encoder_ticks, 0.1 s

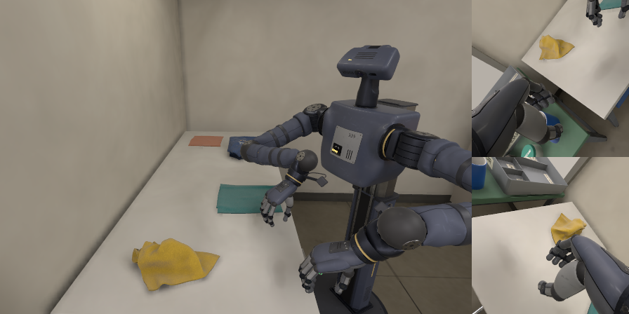R joints 67 10 -82 116 33 -108 91, 429 55 955, 0 0 -100, 100 1 0, 40, tips 15 19 124, 21 75 125, 4 74 125, -12 74 122, -28 77 109. L joints 97 78 -100 100 111 -54 -34, 505 354 1004, 0 0 -100, -65 76 0, 40, tips 15 -19 124, 21 -74 125, 4 -75 126, -13 -75 122, -28 -77 109. Torso joints 708. Base. Camera 871 668 1487, -39 -84 -38, -91 42 0
2812,2157,1120,3364,2425,822,3085,40,15,19,124,21,75,125,4,74,125,-12,74,122,-28,77,109,3146,2932,914,3189,3306,1430,1661,40,15,-19,124,21,-74,125,4,-75,126,-13,-75,122,-28,-77,109,708,0,0,2048

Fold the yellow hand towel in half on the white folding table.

2811,2159,1121,3356,2426,830,3080,41,15,19,124,21,75,125,4,75,125,-12,75,122,-28,77,109,3143,2923,913,3176,3309,1430,1656,41,15,-18,125,21,-74,125,4,-75,126,-13,-74,121,-28,-77,109,708,33,0,2048
